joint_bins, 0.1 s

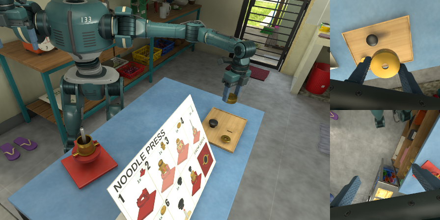R joints 131 41 -94 115 -52 98 -104, 326 -132 349, 0 0 -100, 0 100 0, 110. L joints 116 89 -110 64 87 -95 5, 340 683 169, 0 1 -100, -50 87 1, 59. Torso joints 448. Base. Camera 1084 329 662, -79 8 -61, 5 100 7

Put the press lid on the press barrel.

128 128 128 128 128 128 128 255 130 128 133 143 129 121 152 114 128 128 128 128
